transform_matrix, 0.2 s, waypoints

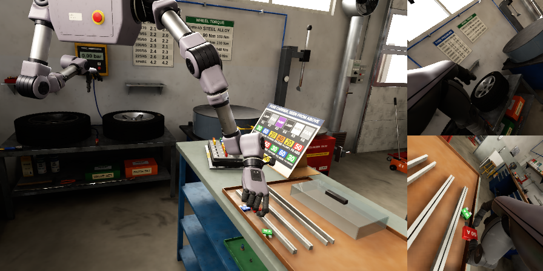R -267 -649 41, -10 13 -99, -95 -31 6, 15, tips 15 26 108, 23 67 110, 5 44 64, -12 42 57, -27 39 52. L 408 288 310, 47 8 -88, -88 10 -46, 96, tips 15 12 123, 26 -105 124, 5 -106 125, -16 -106 122, -40 -102 103. Base. Camera -1004 -588 508, 94 14 -29, 17 -98 5
right matrix: 0.298 -0.949 -0.104 -0.267 -0.941 -0.310 0.134 -0.649 -0.160 0.058 -0.985 0.041; gripper: 0.015; thumb: 0.015 0.026 0.108; index: 0.023 0.067 0.110; middle: 0.005 0.044 0.064; ring: -0.012 0.042 0.057; little: -0.027 0.039 0.052
left matrix: -0.052 -0.880 0.472 0.408 -0.992 0.101 0.079 0.288 -0.117 -0.464 -0.878 0.310; gripper: 0.096; thumb: 0.015 0.012 0.123; index: 0.026 -0.105 0.124; middle: 0.005 -0.106 0.125; ring: -0.016 -0.106 0.122; little: -0.040 -0.102 0.103
base: 0.000 0.000 0.000

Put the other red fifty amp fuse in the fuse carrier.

right matrix: 0.298 -0.949 -0.102 -0.266 -0.941 -0.310 0.136 -0.649 -0.161 0.055 -0.985 0.041; gripper: 0.011; thumb: 0.016 0.027 0.108; index: 0.023 0.064 0.109; middle: 0.005 0.045 0.064
left matrix: -0.052 -0.880 0.472 0.408 -0.992 0.101 0.080 0.288 -0.118 -0.464 -0.878 0.310
